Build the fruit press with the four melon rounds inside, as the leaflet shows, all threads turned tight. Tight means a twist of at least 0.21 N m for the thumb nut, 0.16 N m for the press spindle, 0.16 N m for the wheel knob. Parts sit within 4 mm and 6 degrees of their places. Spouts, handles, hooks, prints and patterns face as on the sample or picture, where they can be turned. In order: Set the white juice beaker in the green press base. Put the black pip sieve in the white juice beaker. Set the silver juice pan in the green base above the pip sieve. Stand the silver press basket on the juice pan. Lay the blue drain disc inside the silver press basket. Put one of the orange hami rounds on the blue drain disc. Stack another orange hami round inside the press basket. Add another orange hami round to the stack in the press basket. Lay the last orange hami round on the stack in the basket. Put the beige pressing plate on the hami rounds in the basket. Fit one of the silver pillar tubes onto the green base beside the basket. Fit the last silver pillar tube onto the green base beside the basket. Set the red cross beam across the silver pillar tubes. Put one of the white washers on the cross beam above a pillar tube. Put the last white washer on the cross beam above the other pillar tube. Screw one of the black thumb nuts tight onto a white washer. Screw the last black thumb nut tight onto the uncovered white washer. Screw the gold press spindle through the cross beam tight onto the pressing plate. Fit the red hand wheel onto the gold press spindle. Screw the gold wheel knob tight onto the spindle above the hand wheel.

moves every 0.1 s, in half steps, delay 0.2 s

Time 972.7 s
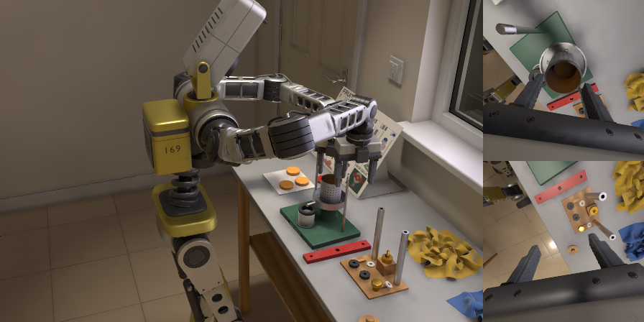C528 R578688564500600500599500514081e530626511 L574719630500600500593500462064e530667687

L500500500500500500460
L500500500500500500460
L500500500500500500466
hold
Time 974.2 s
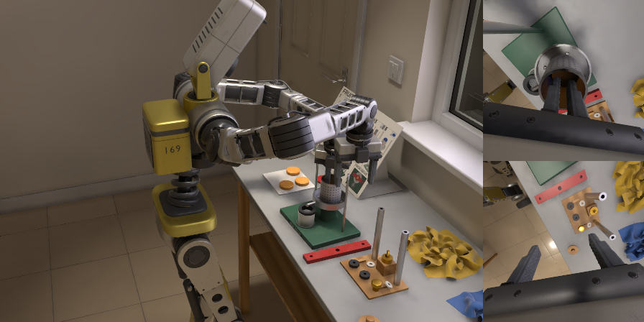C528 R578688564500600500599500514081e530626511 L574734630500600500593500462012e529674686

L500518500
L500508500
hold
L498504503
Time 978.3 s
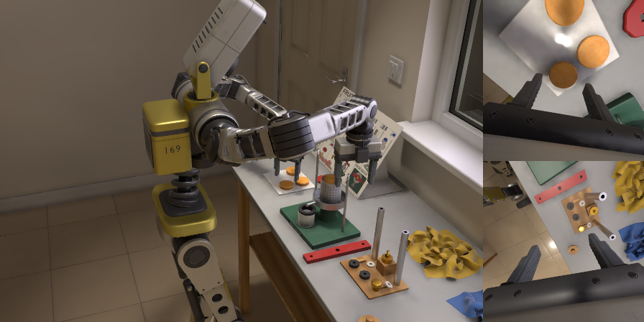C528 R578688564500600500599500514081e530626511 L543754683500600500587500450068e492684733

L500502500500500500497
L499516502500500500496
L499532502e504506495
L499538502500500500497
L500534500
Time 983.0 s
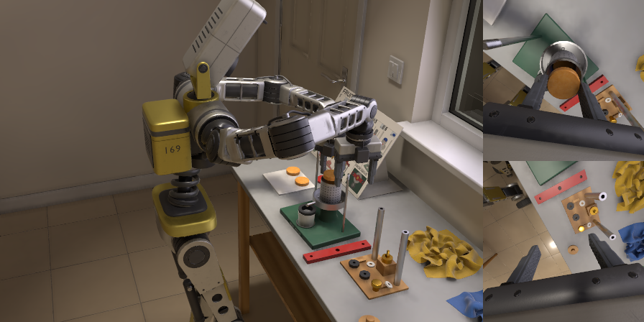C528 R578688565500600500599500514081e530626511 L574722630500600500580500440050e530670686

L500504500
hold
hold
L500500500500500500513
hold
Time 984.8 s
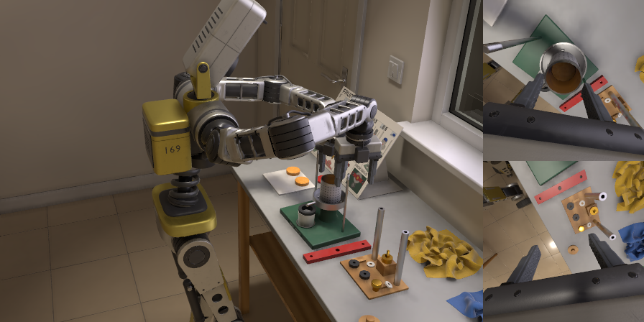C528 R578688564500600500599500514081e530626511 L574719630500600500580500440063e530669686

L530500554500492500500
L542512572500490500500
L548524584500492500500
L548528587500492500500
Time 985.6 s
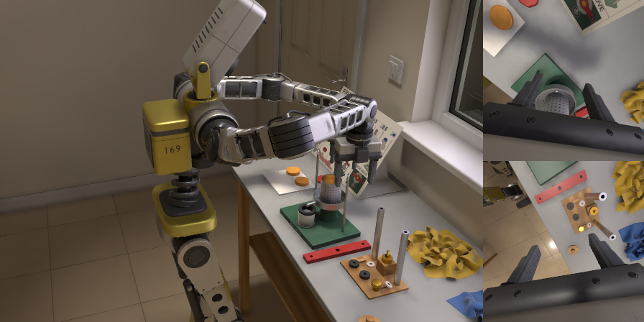C528 R578688564500600500599500514081e530626511 L590726661499600500587501451067e527670695

L488544592500488500500
L468544588500488500500
L452542581501488498500
L439540574500488500500
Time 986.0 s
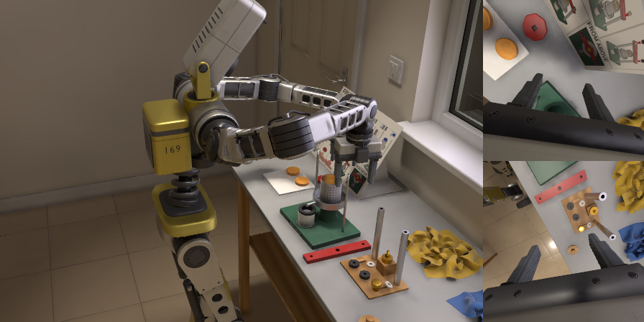C528 R578688564500600500599500514081e530626511 L588736681499600500591500458067e521675706

L432540567500490500500
L427538563500490500500
L422536557500490500500
L419534555500490500500
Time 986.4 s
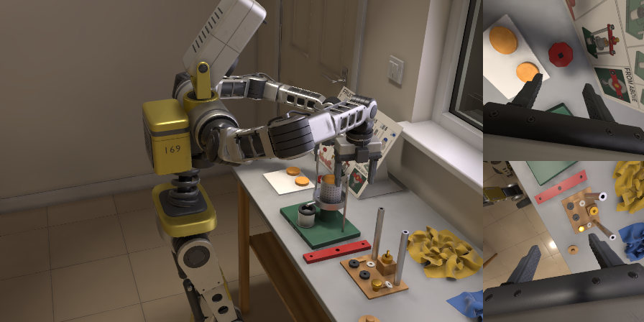C528 R578688564500600500599500514081e530626511 L576744694500600500594500465067e507679723

L421532549500492500500
L425530542499492502500
L441522531499494502500
L460514521
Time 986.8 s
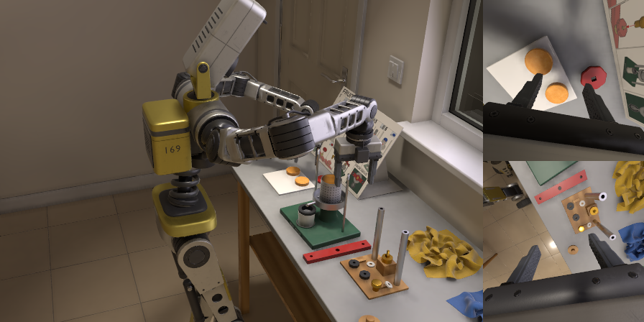C528 R578688565500600500599500514081e530626511 L556752707500600500596500473067e491681734

L481508509
hold
L500500500
hold
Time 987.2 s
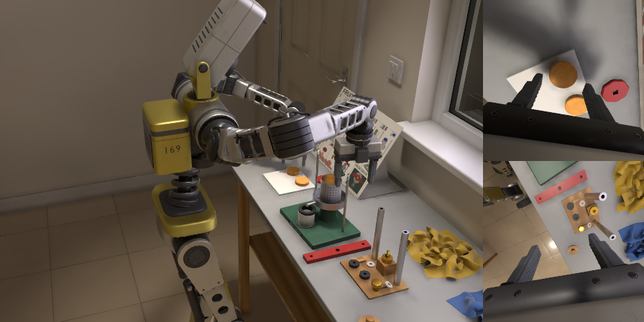C528 R578688564500600500599500514081e530626511 L551754709500600500596500474067e486681737

L502502501500498500497
L500516503500498500496
L499532502
L499538502500500500497
L500532500
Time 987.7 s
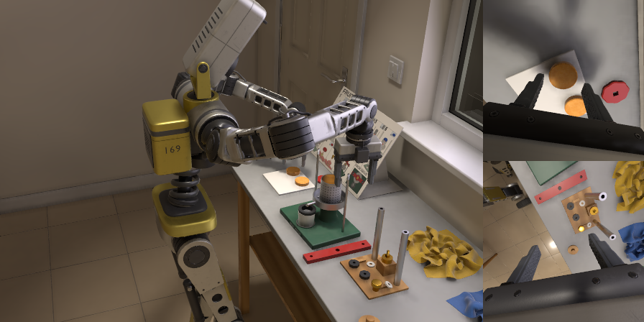C528 R578688564500600500599500514081e530626511 L550757710500600500597500475063e486682736

L500520500
hold
hold
L500500500500500500497
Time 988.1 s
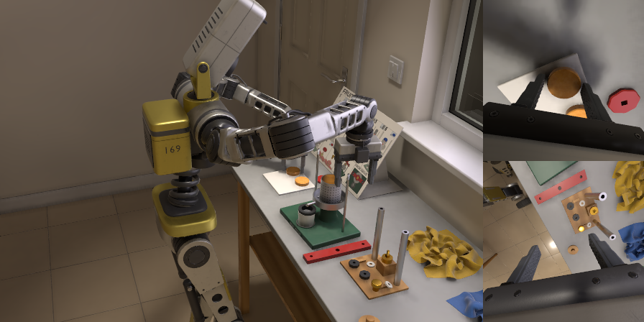C528 R578688564500600500599500514081e530626511 L551762710500600500597500475060e487684735

hold
L500500500500500500497
hold
L500498500500500500497
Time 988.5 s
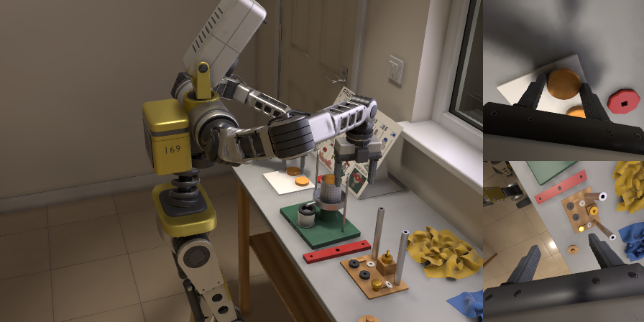C528 R578688564500600500599500514081e530626511 L551762710500600500597500474054e487684735

hold
L500500500500500500497
hold
hold
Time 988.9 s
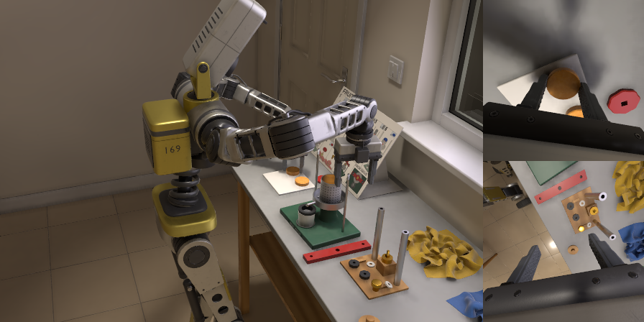C528 R578688564500600500599500514081e530626511 L551762710500600500597500474050e487684735

hold
L500480500
L500458500500502500500
L501432498500506500500
L502412494500510500500
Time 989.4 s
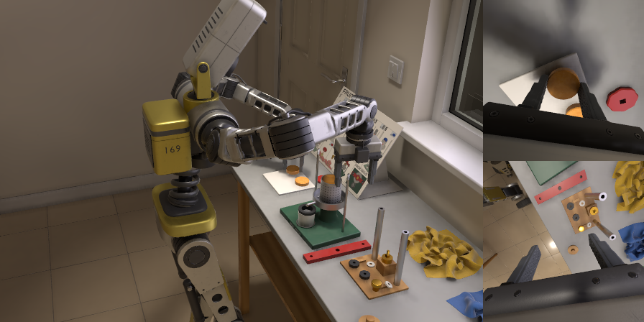C528 R578688565500600500599500514081e530626511 L551757710500600500597500474050e486682736

L503402485500512500500
L506400477500514500500
L510404465500514500500
L513408455500514503500e529460494
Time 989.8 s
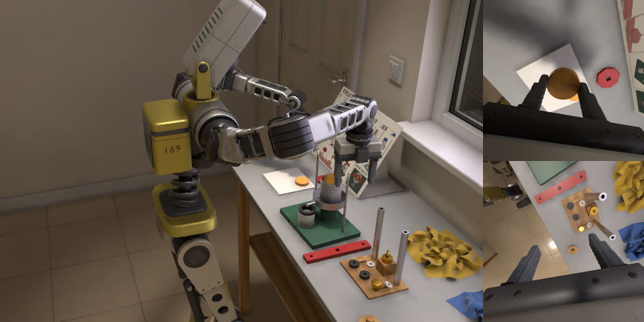C528 R578688564500600500599500514081e530626511 L552734706501600500593499464050e486675738

L514414443500514503500e539462486
L516420437500516500500
L517430428500516500500
L520438421500514500500
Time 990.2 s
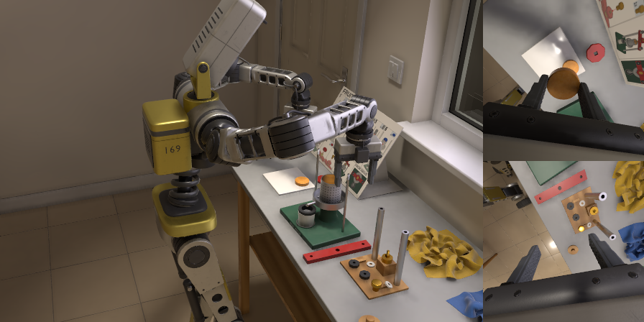C528 R578688564500600500599500514081e530626511 L554717695500600500589500455050e494667735

L525446414500512500500
L524452412499512502500
L524460409499514502500
L525466404500514500500
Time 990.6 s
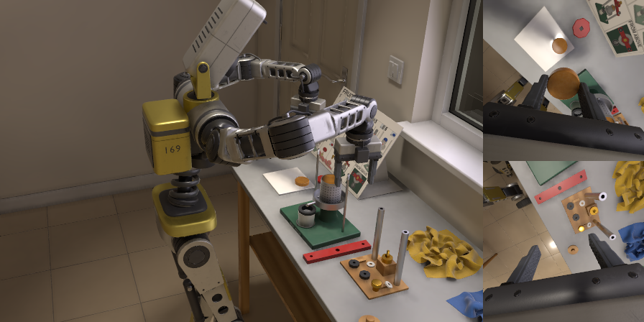C528 R578688564500600500599500514081e530626511 L559705677500600500584500446050e508662726

L524472402498512499500
L527478401498512499500e550464427
L527486401500516500500e543460423
L526496403500516500500
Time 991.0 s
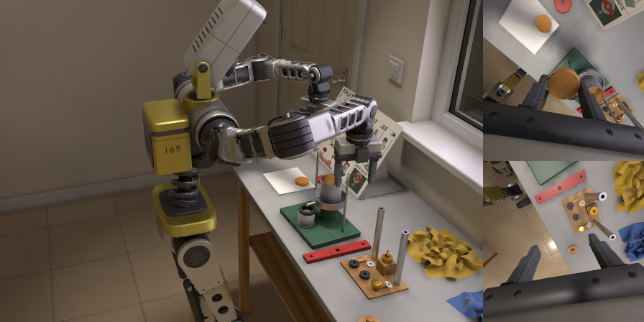C528 R578688565500600500599500514081e530626511 L565699655499600500578500438050e520657710

L525518404498518499500
L523536413500520497500
L518560434500518500500
L512574457500514500500
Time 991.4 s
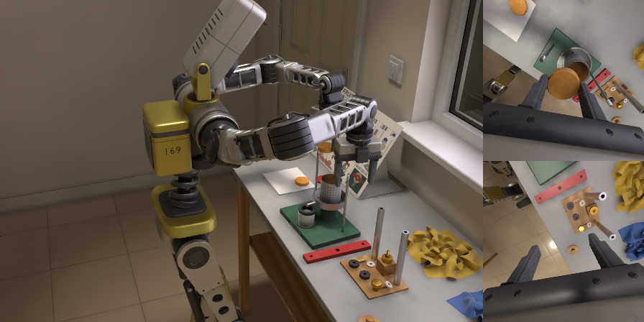C528 R578688564500600500599500514081e530627511 L571703633500600500568500426050e528655692

L505566479498510499500
L502544494498506499500
L500522500498504499500
hold
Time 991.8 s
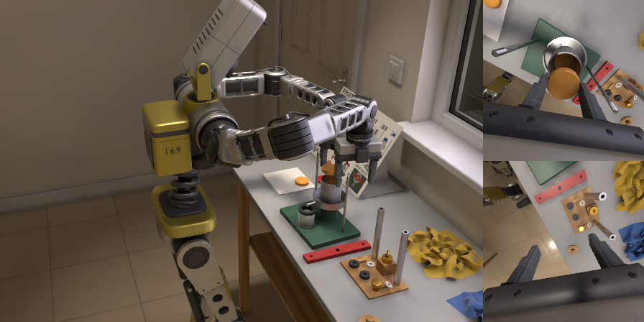C528 R578688565500600500599500514081e530627511 L572716628499600500562500422050e530662687

hold
hold
L508514506
L515528511
L510532510
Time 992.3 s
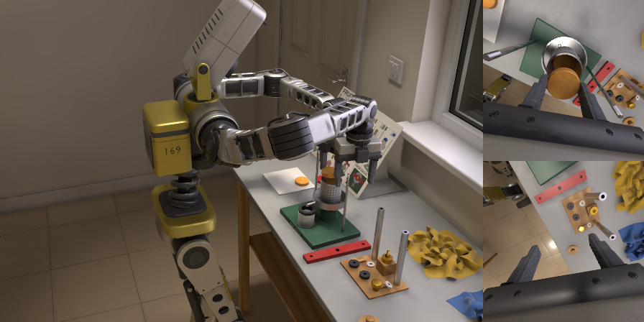C528 R578688564500600500599500514081e530627511 L572716629500600499562499422050e530663687

L505526504
L502514501
hold
hold
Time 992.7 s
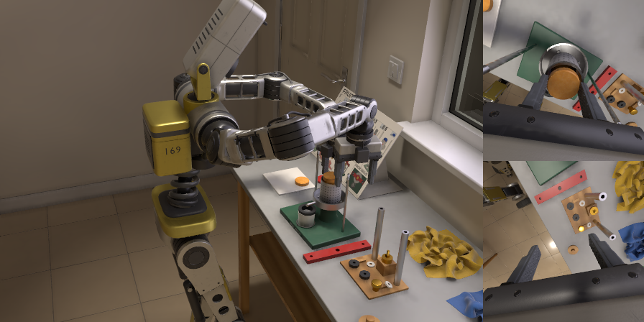C528 R578688565500600500599500514081e530627511 L574722630500600499562500422050e530666687

L500500500500500500514
hold
hold
hold
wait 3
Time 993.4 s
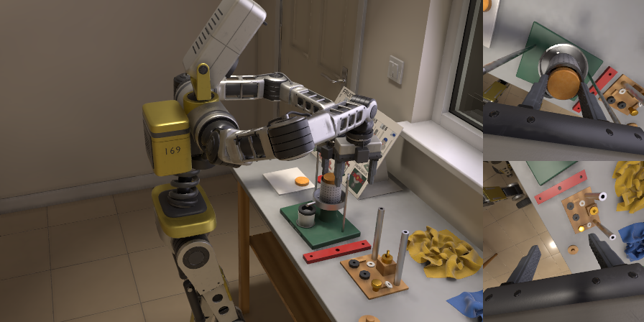C528 R578688564500600500599500514081e530627511 L574723630500600499562500422064e530666687

L500494500
L500486500
L500482500
L500484500
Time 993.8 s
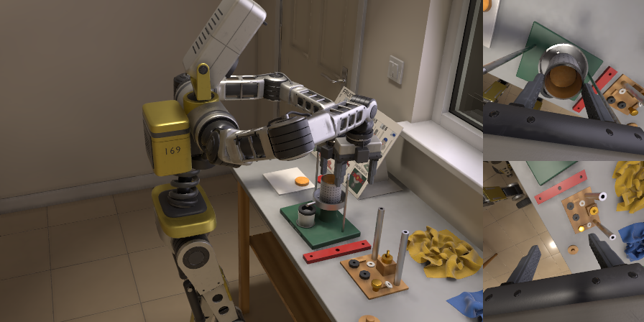C528 R578688564500600500599500514081e530627511 L574722630500600499562500422064e530665687

L500490500
hold
hold
hold
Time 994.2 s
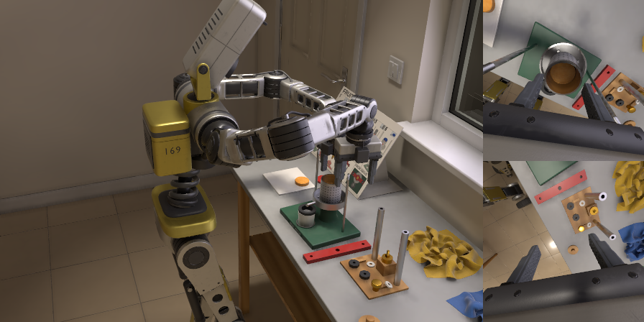C528 R578688564500600500599500514081e530627511 L574719630500600499562500422064e530664687

L499478502500498500504
L499454504500496500500
L496432516500492500500
L491422533502488501500
L485438558500486500500
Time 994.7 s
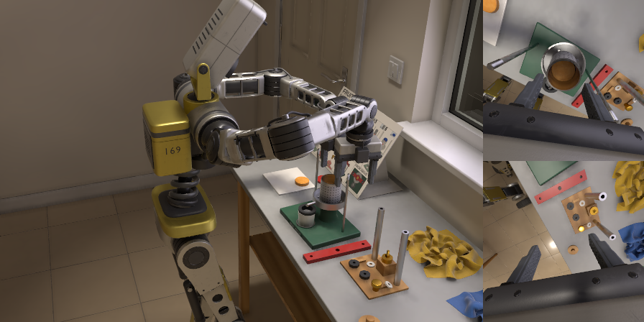C528 R578688564500600500599500514081e530627511 L574712631500600499564500423064e530659689

L477466580500484500500
L474502595500486500500
L474528597500488500500
L475546596500488503500
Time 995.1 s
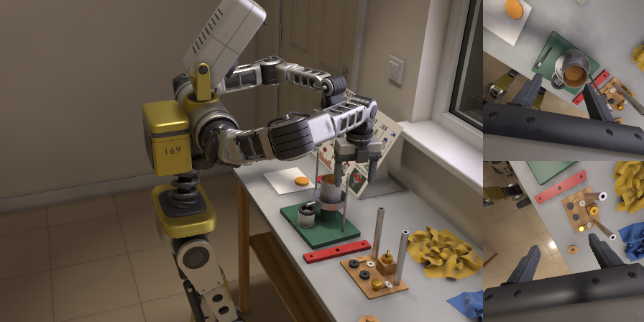C528 R578688564500600500599500514081e530627511 L570701645500600500572499431068e524656704

L475554593500490503500
L474562587500492500500
L478566582500490500500
L479574576502490501500
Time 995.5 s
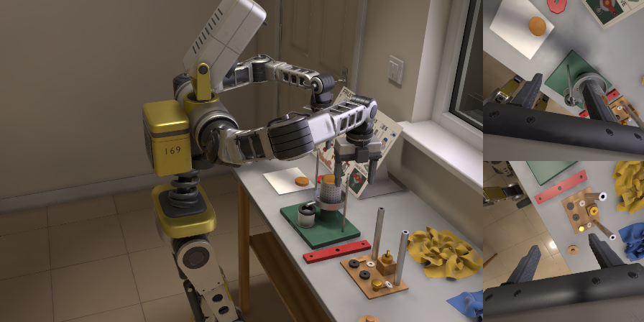C528 R578688564500600500599500514081e530627511 L564712666500600499577500437068e513662720

L481580570502490501500
L483588562500490500500
L485594551500490500500
L490596537500490500500
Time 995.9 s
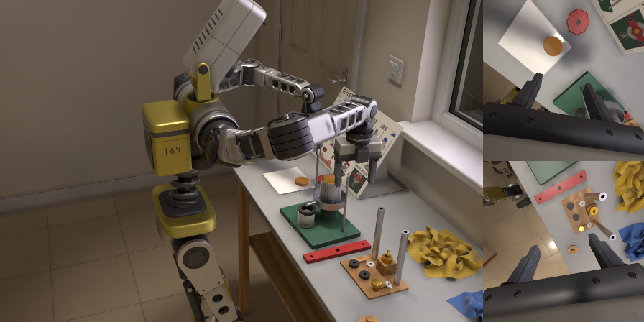C528 R578688564500600500599500514081e530627511 L560728682500600500582500443068e503670729

L494592525501490498500
L496572512501494498500
L499548504500496500500
L500524500
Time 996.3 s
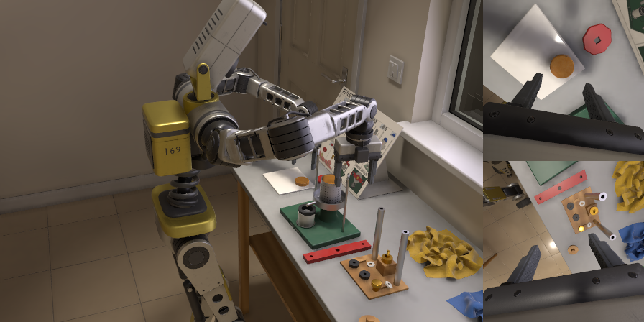C528 R578688564500600500599500514081e530627511 L557749690500600500586500449068e500679730

L500508500
hold
hold
L499516502500500500497
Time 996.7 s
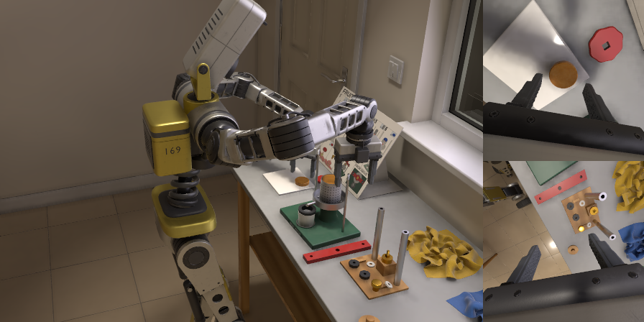C528 R578688564500600500599500514081e530627511 L558754690500600500587500450068e500680729

L499532502500500500496
L499538502
L500532503500500500497
L499520502
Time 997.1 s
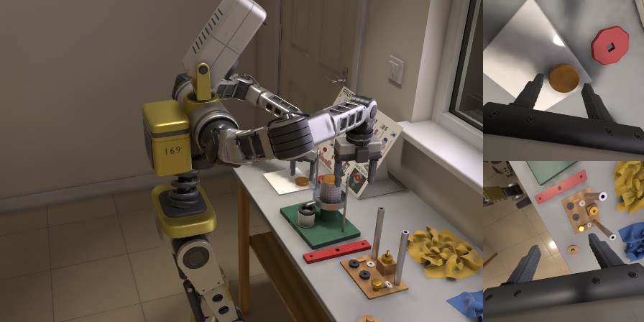C528 R578688564500600500599500514081e530627511 L557760690500600500587500450061e500683728

hold
hold
L501498498501500498497
hold
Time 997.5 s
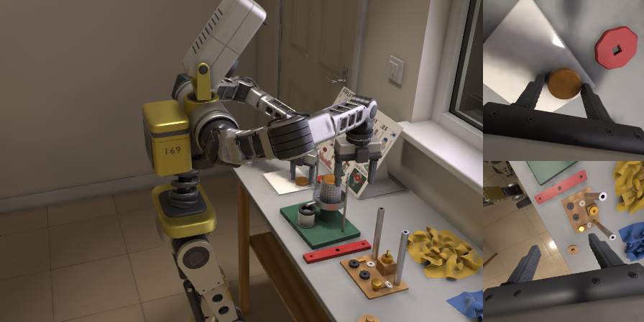C528 R578688564500600500599500514081e530627511 L557762691499600500587500450061e500684728

L500500500500500500497
hold
L500500500500500500497
hold
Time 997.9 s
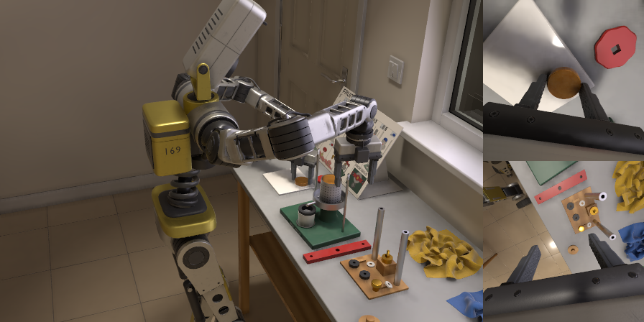C528 R578688564500600500599500514081e530627511 L557762691500600500587500450052e500684728

L500500500500500500497
hold
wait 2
L500480500
L500458500
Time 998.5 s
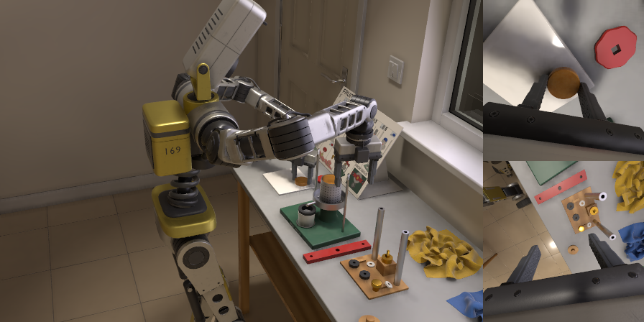C528 R578688564500600500599500514081e530627511 L557761690500600500587500450050e500684728

L502432501500502500500
L501414498500506500500e499456512
L506404495500508500500e504452508
L509400491500510500500e510454503
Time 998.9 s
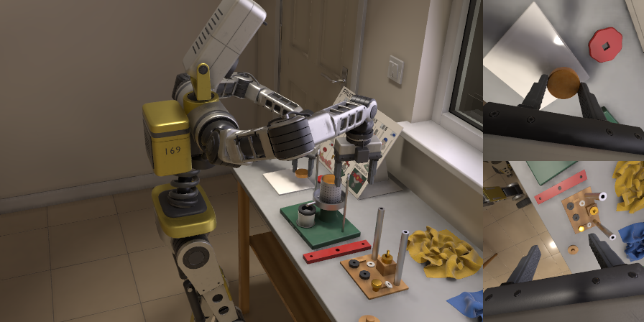C528 R578688565500600500599500514081e530626511 L558748690500600500585500448050e499677730

L513400485499510502500
L520402480499510502500
L529410469500510500500
L542418459500510500500
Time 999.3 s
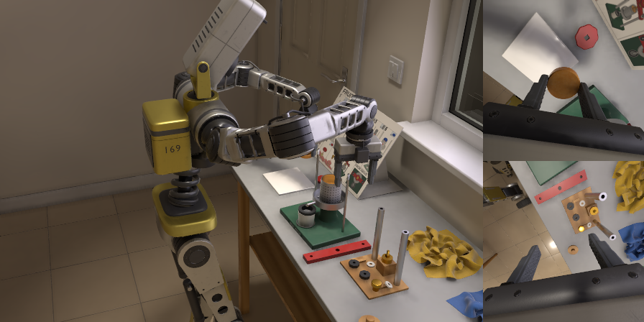C528 R578688565500600500599500514081e530626511 L561723687500600500581500441050e502668730

L553436447500510500500
L561456436500510500500
L559468424500510500500
L549474415500510500500
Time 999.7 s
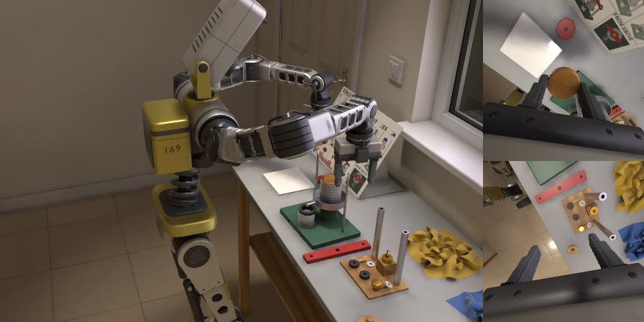C528 R578688565500600500599500514081e530626511 L573711674500600500576500435050e514661719

L532476407501510498500
L516476403501510498500
L496478403500508500500
L483482404500508500500
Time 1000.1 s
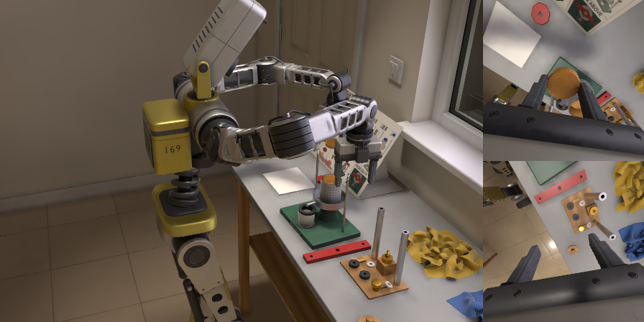C528 R578688564500600500599500514081e530626511 L579706656500600500571500430050e525658702

L473494404498510499500
L469508409498510499500
L474534430500510500500
L482556453500510500500
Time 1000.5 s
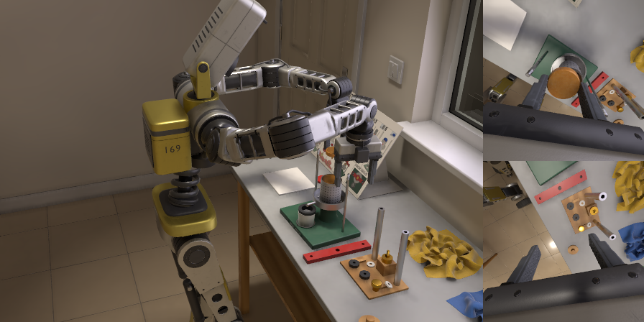C528 R578688564500600500599500514081e530626511 L574705633500600500566500424050e529657691

L490554476500508500500
L497540490
L500522497500502500500
hold
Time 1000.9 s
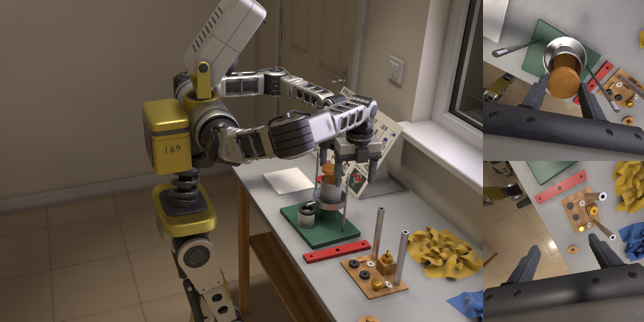C528 R578688564500600500599500514081e530626511 L572716628500600500562500421050e530662687

L502500501
hold
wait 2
L507514507
L513528512
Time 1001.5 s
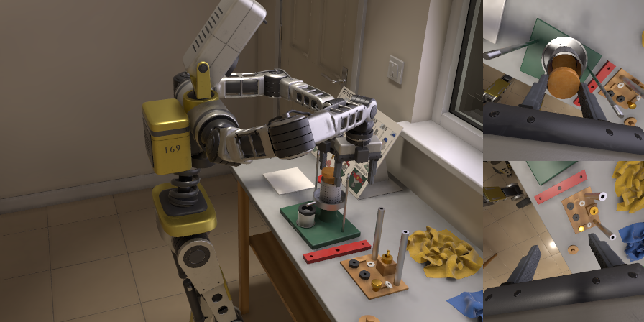C528 R578688564500600500599500514081e530626511 L572716628500600500562500421050e530663687

L511532508
L505526504
L500514500
hold
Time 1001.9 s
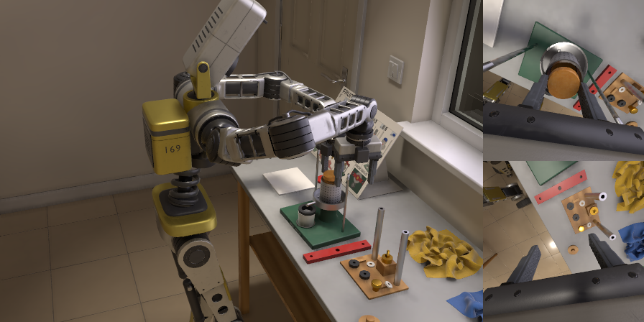C528 R578688565500600500599500514081e530626511 L574722630500600500562500421050e530666687

L500500500
hold
L500500500500500500514
hold
hold
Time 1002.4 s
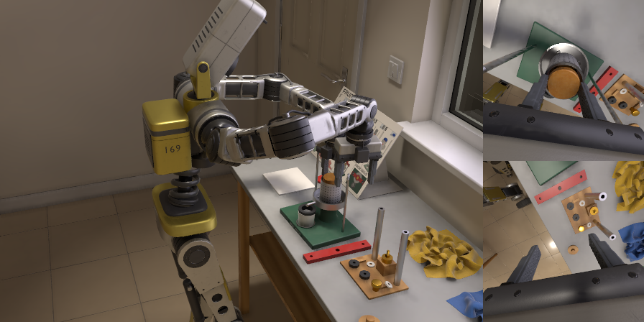C528 R578688564500600500599500514081e530626511 L574723630500600500562500421056e530666687

hold
L500498500
L500492500
L500486500
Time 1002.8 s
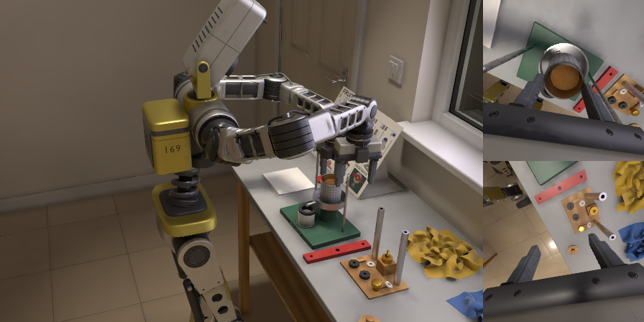C528 R578688564500600500599500514081e530626511 L574723630500600500562500421064e530666687

L500482500
L500484500
L500490500
hold
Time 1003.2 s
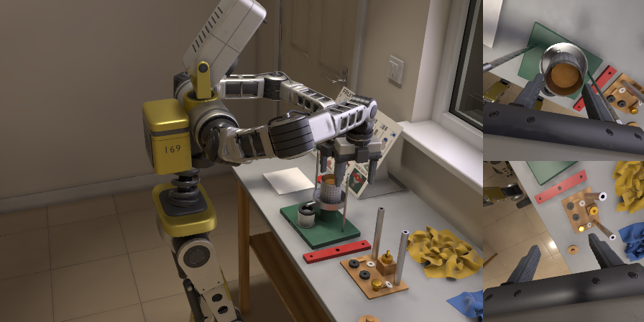C528 R578688564500600500599500514081e530626511 L574719630500600500562500421064e530664687

hold
hold
L500500500500500500460
L500500500500500500460
L500500500500500500460
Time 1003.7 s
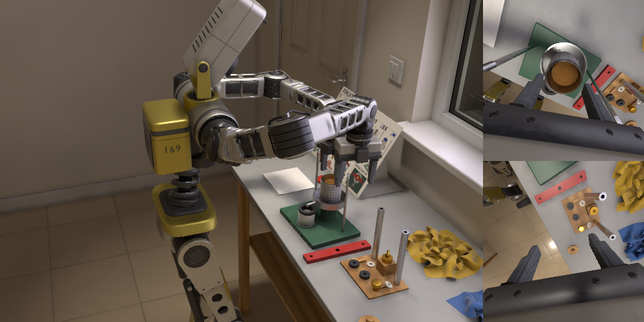C528 R578688564500600500599500514081e530626511 L574719630500600500562500421064e530664687

L500500500500500500484
hold
hold
hold
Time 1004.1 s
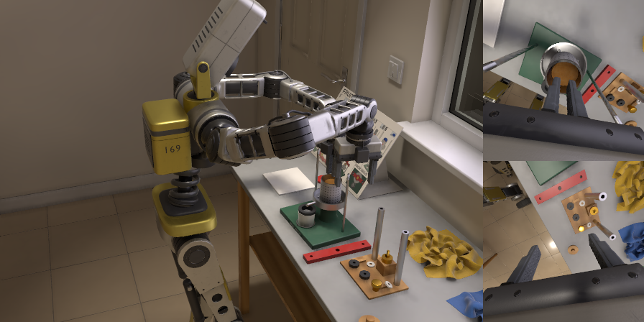C528 R578688564500600500599500514081e530626511 L574719630500600500562500421012e530664687

hold
L502516501
L502530501
L502534501
L503528500
L501522498
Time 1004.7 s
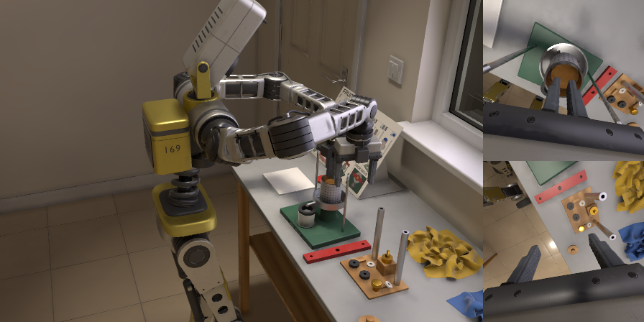C528 R578688564500600500599500514081e530626511 L574724630500600500562500421012e530667687

L500514500
L499506502
hold
L497502500
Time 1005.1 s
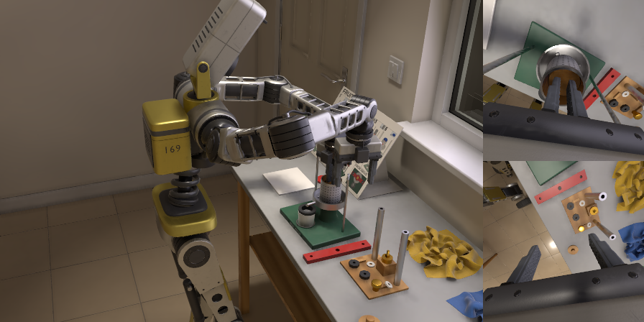C528 R578688564500600500599500514081e530626511 L574727630500600500562500421012e530668687

L496502499
hold
L497500500
L500486500
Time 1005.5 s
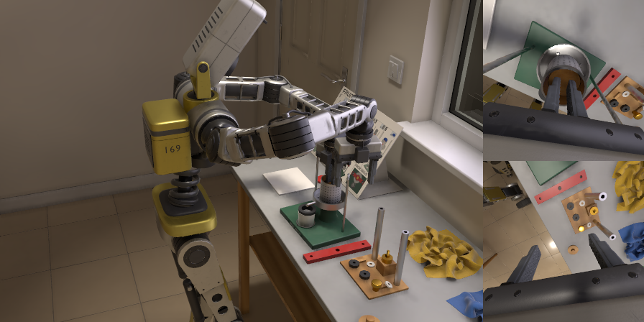C528 R578688564500600500599500514081e530626511 L574727630500600500562500421012e530668687

L500472500
L500466500
L500470500
L500482500
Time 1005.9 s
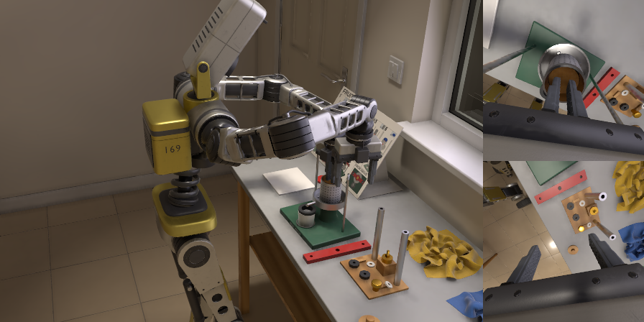C528 R578688564500600500599500514081e530626511 L574723630500600500562500421012e530666687

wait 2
L500500500
hold
R501500498
R503500492500502500500
R506500485500506497500
